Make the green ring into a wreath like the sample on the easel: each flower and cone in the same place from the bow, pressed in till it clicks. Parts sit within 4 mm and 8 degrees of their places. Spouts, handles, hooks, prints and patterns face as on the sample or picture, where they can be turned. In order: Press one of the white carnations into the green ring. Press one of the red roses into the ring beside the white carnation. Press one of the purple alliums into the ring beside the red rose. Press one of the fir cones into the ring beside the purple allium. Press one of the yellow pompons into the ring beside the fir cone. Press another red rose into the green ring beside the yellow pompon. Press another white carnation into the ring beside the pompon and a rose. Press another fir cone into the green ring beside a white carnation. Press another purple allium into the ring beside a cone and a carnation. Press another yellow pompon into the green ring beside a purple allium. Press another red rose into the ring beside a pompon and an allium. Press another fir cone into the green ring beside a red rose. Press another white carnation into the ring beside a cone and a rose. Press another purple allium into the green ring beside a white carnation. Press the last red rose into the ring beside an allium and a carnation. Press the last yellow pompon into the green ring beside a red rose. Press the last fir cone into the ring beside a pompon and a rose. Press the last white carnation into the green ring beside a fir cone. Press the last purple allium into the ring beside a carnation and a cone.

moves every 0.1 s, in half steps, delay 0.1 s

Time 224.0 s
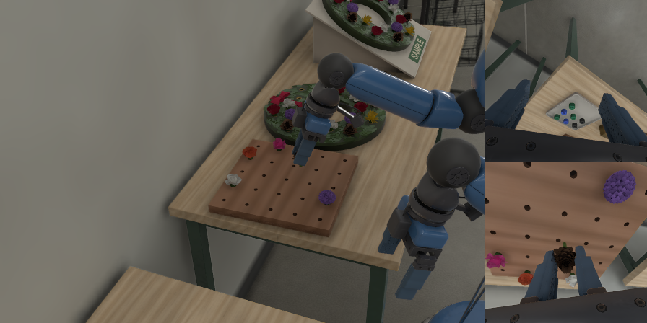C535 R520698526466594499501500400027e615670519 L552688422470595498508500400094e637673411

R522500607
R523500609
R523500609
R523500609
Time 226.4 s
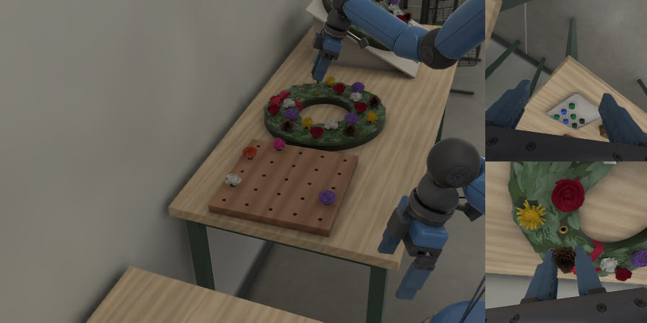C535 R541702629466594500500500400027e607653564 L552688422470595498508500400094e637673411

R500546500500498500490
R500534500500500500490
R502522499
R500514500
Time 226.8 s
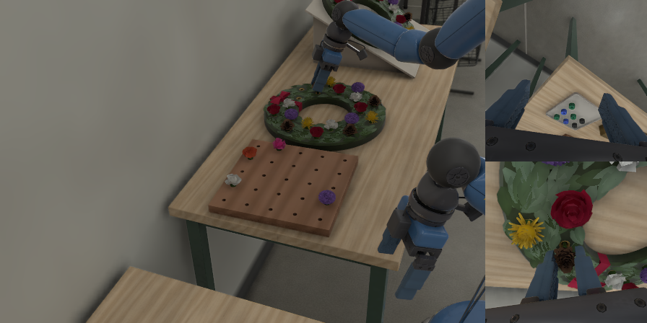C535 R541711629466594499501500400025e607653564 L552688422470595498508500400094e637673411

R500510500500500500490
R500506500
R500506500
R500508500
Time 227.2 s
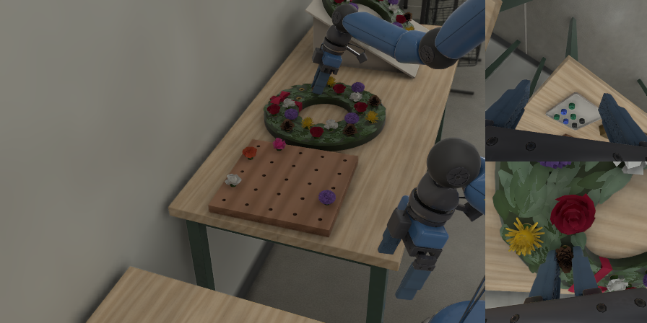C535 R541713629466594499501500400021e607653564 L552688422470595498508500400094e637673411

R502514499500500500490
R500518500
R500524500
R500528500
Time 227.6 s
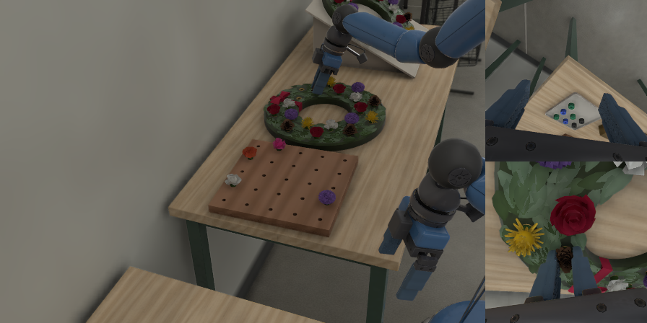C535 R541713629465594500501500400020e606653564 L552688422470595498508500400094e637673411

R500530500
R500528500
R502514499
R502498499
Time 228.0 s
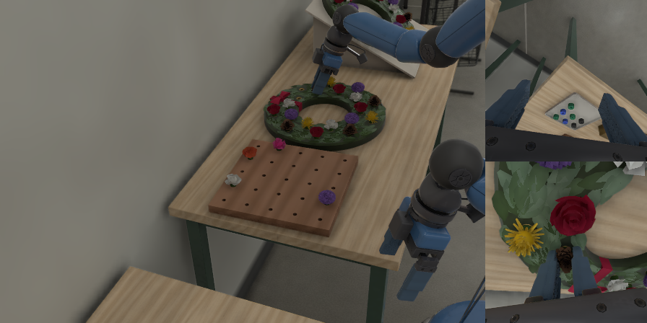C535 R541713629465594500501500400020e606653565 L552688422470595498508500400094e637673411

R502494499
hold
hold
hold
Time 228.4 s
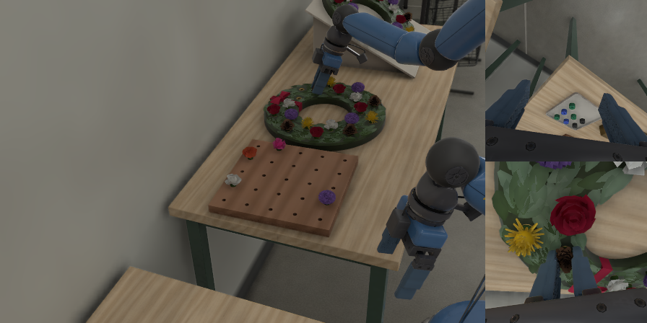C535 R541713629465594500501500400020e607654564 L551688422470595498508500400094e637673411

R501500502
R501506502500500500513
R501508502
hold
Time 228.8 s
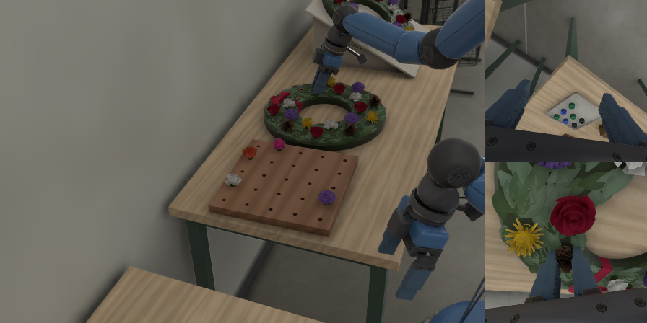C535 R541713629465594500501500400020e607653564 L552688422470595498508500400094e637673411

hold
R500496500500500500513
R501474497
R496450491
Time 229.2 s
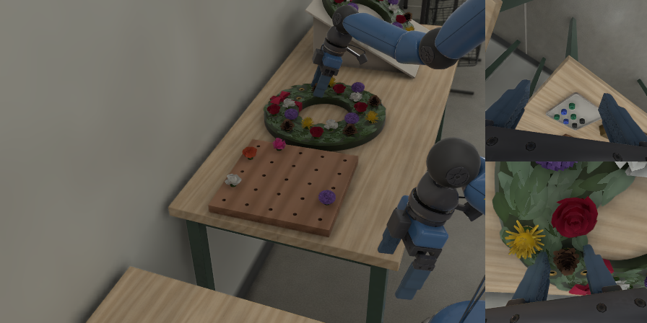C535 R541713630465594499501500400046e607653564 L552688422470595498508500400094e637673411

R479442464500504500500
R460448435500508500500
R451468417500510500500
R447488411499510498500
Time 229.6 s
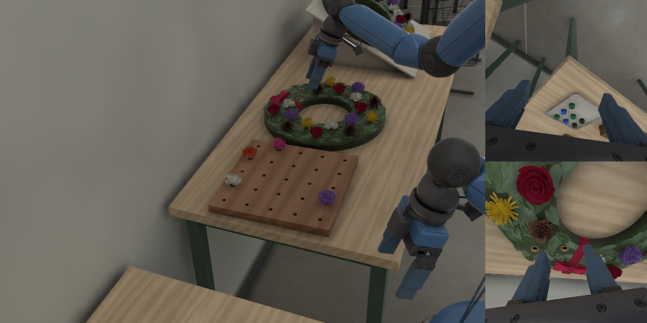C535 R536701620465594501497500400046e606656559 L552688422470595498508500400094e637673411

R446498409499510498500
R446500409500510500500
R446500409498510501500
R446500409498510501500
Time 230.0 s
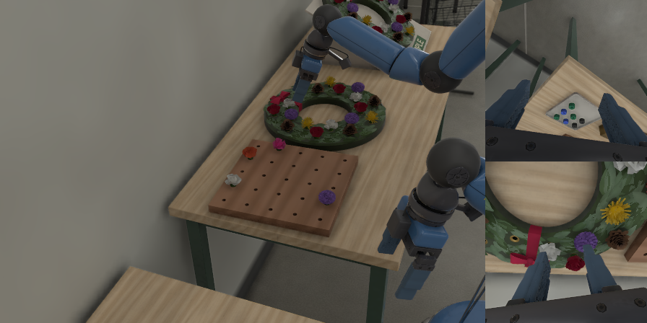C535 R524701600466594504489500401046e604660548 L552688422470595498508500400094e637673411

R446500409500510500500
R445500407500510500500
R446498409500508500500
R446500409498508501500
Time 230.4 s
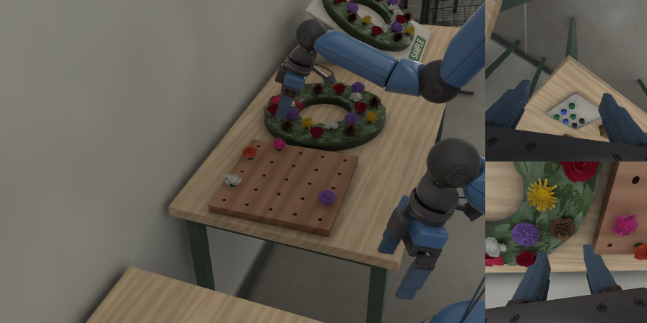C535 R511701579467594507481500402046e600662539 L552688422470595498508500400094e637673411

R446500409498510501500
R446498409500510500500
R446498409501510502500
R447500408500510500500
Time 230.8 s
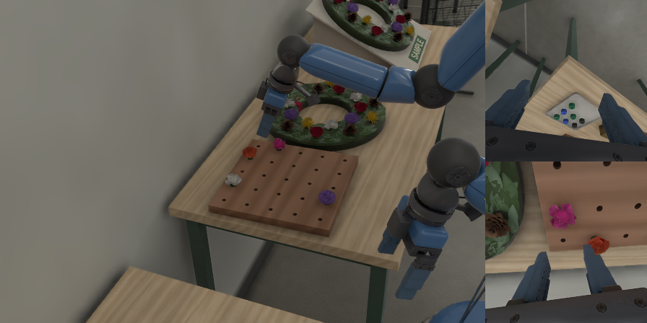C535 R499701559467594509474500403046e594660532 L552688422470595498508500400094e637673411

R446500409498510501500
R446498409498510501500
R446500409500510500500
R448502412500508500500
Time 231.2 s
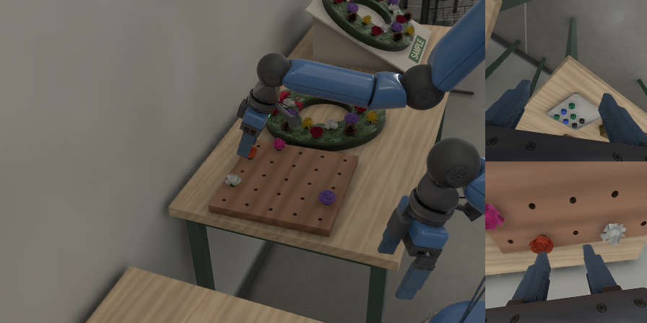C535 R487701539468594511466500406046e586656524 L552688422470595498508500400094e637673411

R459508429500506500500
R472514449500506500500
R485510474
hold
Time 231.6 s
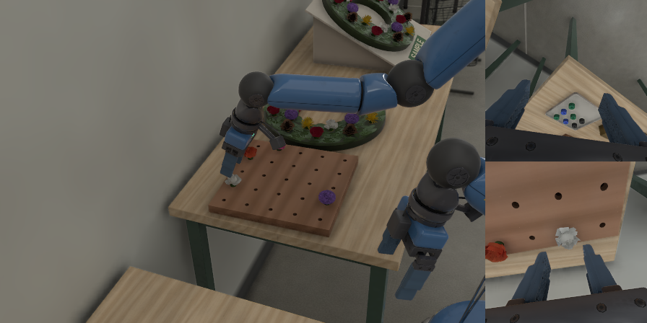C535 R479704525469594514462501408046e578650517 L552688422470595498508500400094e637673411

hold
hold
hold
hold
R500524500
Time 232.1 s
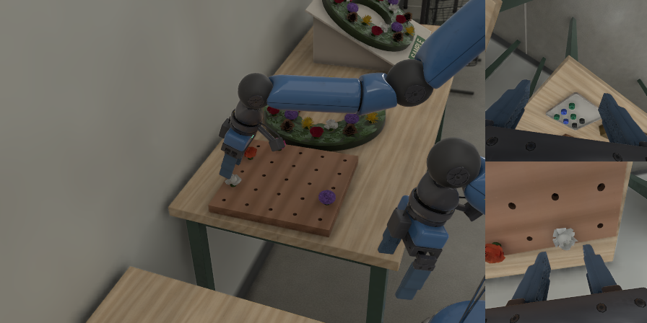C535 R479703525469594513462500408046e577649517 L552688422470595498508500400094e637673411

R501548502
R501546502
R500532500
R502516499
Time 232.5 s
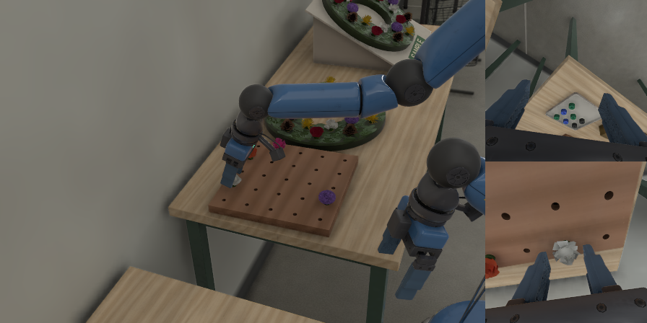C535 R479711525469594513462500408046e577649517 L552688422470595498508500400094e637673411

R502504499
hold
R500498500498500501478
hold
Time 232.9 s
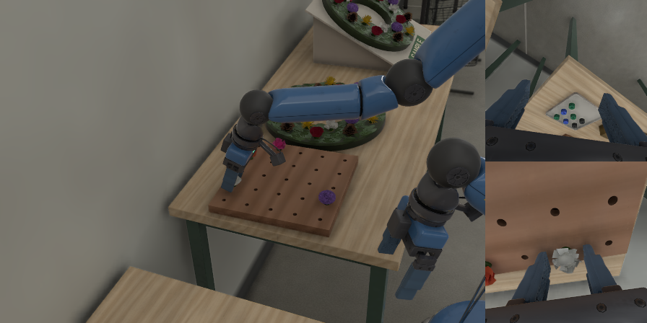C535 R479713525469594513462500408046e577649517 L552688422470595498508500400094e637673411

hold
hold
hold
hold
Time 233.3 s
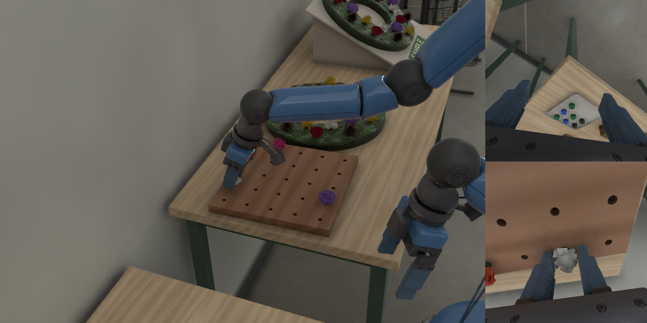C535 R479713525468594513462500408031e577649517 L552688422470595498508500400094e637673411

R500496500
R500472500
R503446505
R516434532
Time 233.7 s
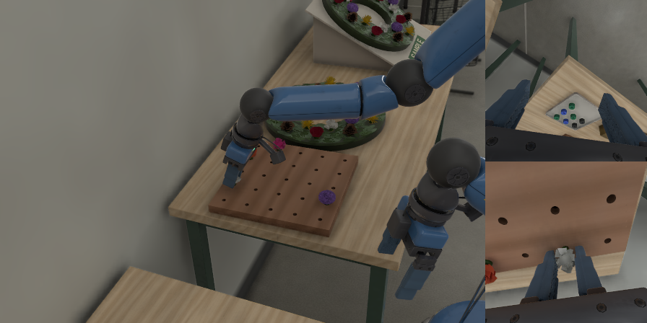C535 R479711525468594513462500408026e577649517 L552688422470595498508500400094e637673411

R529438562500502500500
R538460585
R543482596502502499500
R546496601502504499500
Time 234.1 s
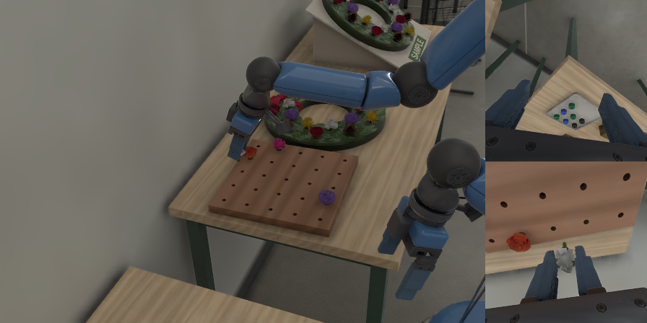C535 R484698537468594513461499408026e582653522 L552688422470595498508500400094e637673411

R546500601
R544500600500502500500
R544500600500502500500
R545500599500504500500
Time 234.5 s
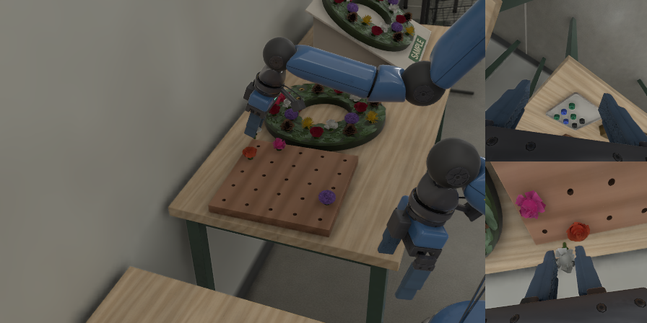C535 R494698559469594514459500409026e589657531 L552688422470595498508500400094e637673411

R548500600
R545498599502502499500
R544500600502502499500
R545500599500504500500
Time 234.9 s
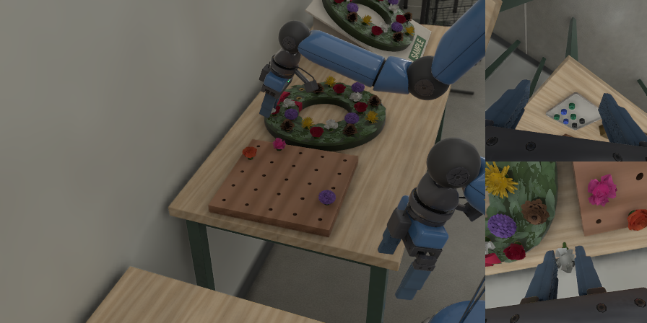C535 R505698581469594514457500409026e593658539 L552688422470595498508500400094e637673411

R546498601
R545498599
R545500599502502499500
R545500599502504499500
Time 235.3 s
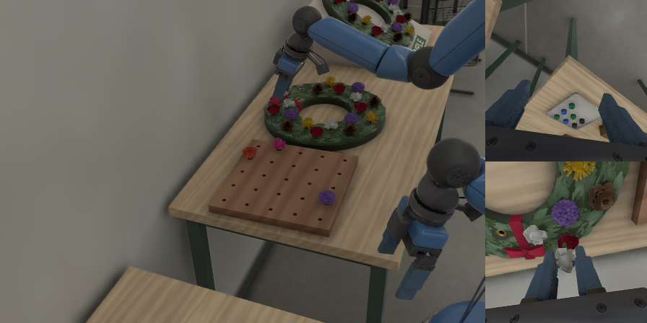C535 R515698603469594515456499410026e596656548 L552688422470595498508500400094e637673411

R545500599
R545500599500502500500
R543502596501502502500
R536512577
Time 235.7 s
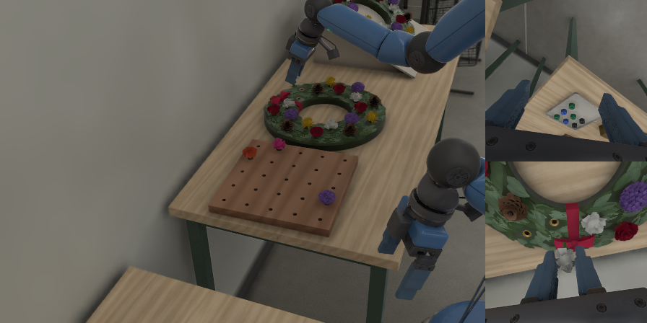C535 R524698625470594515454500411026e598652559 L552688422470595498508500400094e637673411

R525518553500502500500
R513512527
hold
hold
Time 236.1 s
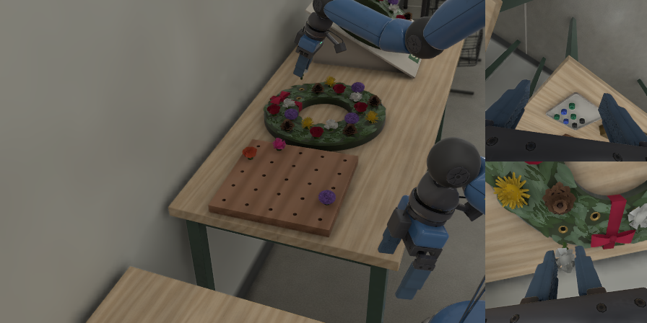C535 R530701638470594515453499412026e599647567 L552688422470595498508500400094e637673411

hold
R500524500
R500546500500500500490
R500546500500500500490
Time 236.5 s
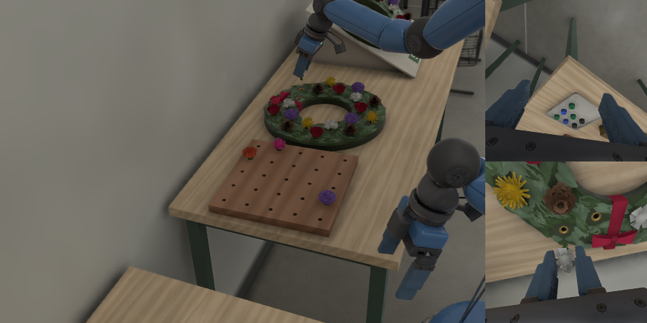C535 R530703638470594516453500412026e598647567 L552688422470595498508500400094e637673411

R498534501500502500490
R500522500500502500490
R502514499502500499490
R502510499
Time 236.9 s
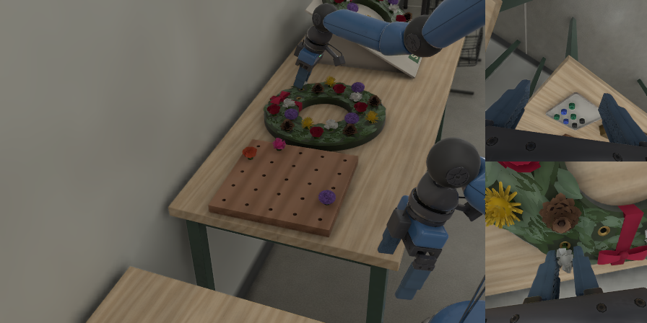C535 R530711638470594516453500412022e598646567 L552688422470595498508500400094e637673411

R499508498
R500506500
R500510500498500501490
R500514500
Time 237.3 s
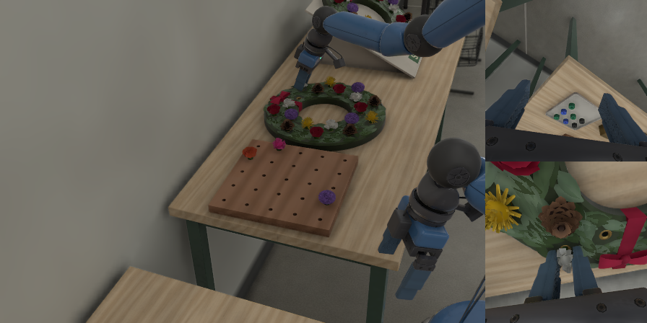C535 R530713638470594517453501412021e598646567 L552688422470595498508500400094e637673411

R500520500500500500500
R500526500
R500530500
R500532500
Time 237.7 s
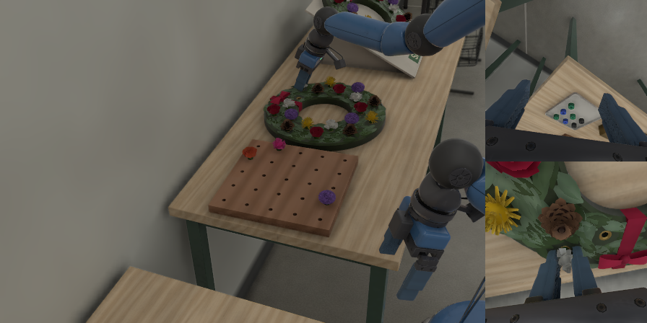C535 R530713638469594516453500412020e598646567 L552688422470595498508500400094e637673411

R500530500
R500514500
R500500500
R500496500
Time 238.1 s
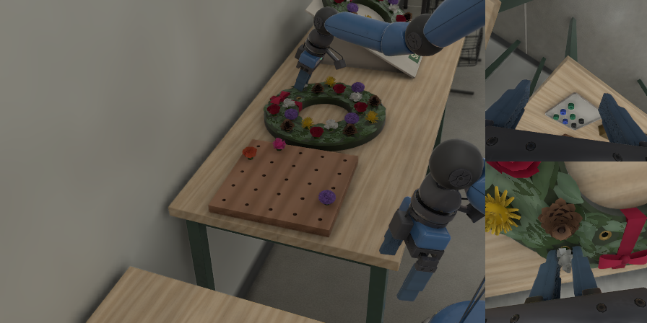C535 R530713638469594516453500412020e598646567 L552688422470595498508500400094e637673411

hold
hold
hold
R500502500
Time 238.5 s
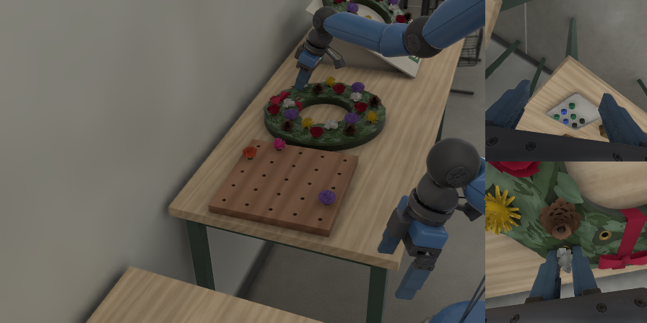C535 R530713638470594516453500412020e598647567 L552688422470595498508500400094e637673411

R500506500500500500513
hold
hold
R500508500
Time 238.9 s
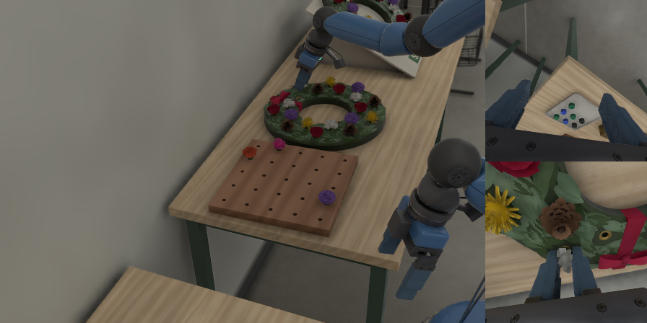C535 R530713638470594516453500412020e598646567 L552688422470595498508500400094e637673411

hold
hold
R502496499500500500513
R501472497
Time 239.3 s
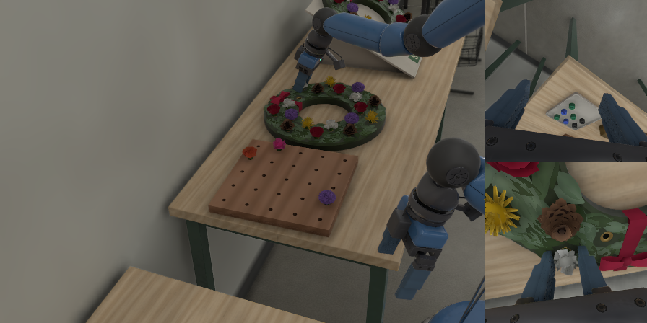C535 R530714638470594516453500412033e598646567 L552688422470595498508500400094e637673411

R501448490
R500442460
R502450425500498500500
R501468402
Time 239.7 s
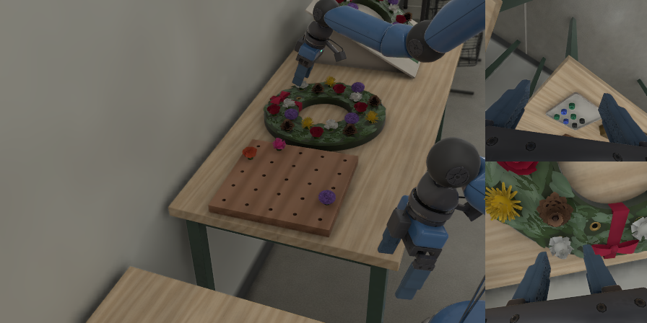C535 R530705634470594516453500412046e600650563 L552688422470595498508500400094e637673411

R502488394500498500500
R503498391500496500500
R501502392
R501502392
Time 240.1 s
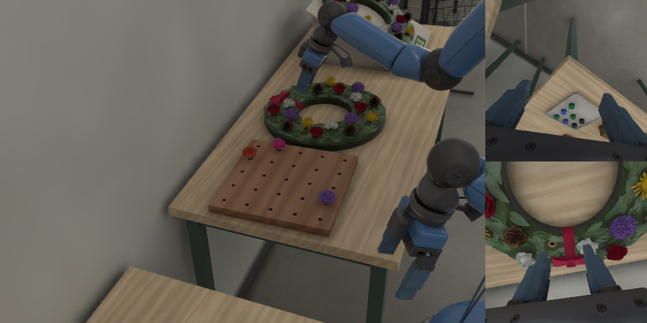C535 R531701612469594516454500411046e606661548 L552688422470595498508500400094e637673411

R501502392499496498500
R501500392
R500500390
R501502392498498501500
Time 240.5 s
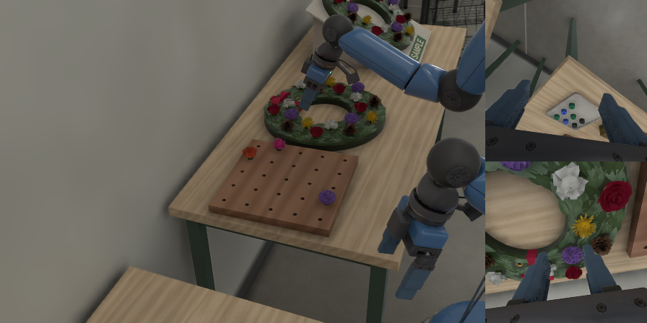C535 R531701588470594516456501410046e612667535 L552688422470595498508500400094e637673411

R502502394498496501500
R502500394
R502500394
R502500394500496500500
